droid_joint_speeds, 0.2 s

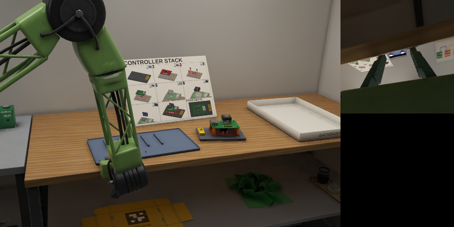R joints 11 53 118 91 75 -170, 807 95 834, 25 93 -26, -97 26 0, 60. Torso joints 580. Base. Camera 310 -920 1402, 55 76 -33, 81 -58 2

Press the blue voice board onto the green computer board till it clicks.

[0.00, 0.00, 0.00, 0.00, 0.00, 0.00, 0.65, 0.000, 0.000, 0.000, 0.00]
